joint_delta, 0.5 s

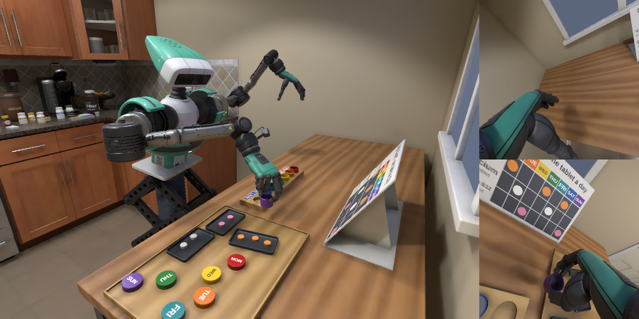R joints 107 57 -95 115 58 -83 81, 542 -210 86, 0 0 -100, 94 -35 0, 32, tips 15 23 124, 24 70 125, 6 72 125, -9 40 59, -21 39 53. L joints 124 85 -72 112 78 -104 45, 430 421 309, 1 0 -100, -91 -42 -1, 96, tips 15 12 123, 21 -106 124, 4 -106 125, -13 -107 122, -28 -104 102. Torso joints 208. Base. Camera 776 -893 464, -41 85 -34, 90 43 0

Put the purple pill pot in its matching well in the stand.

R490436506602494398658485t500513498i499495499m500492498r499501499l500501499 L499500499501500501501500
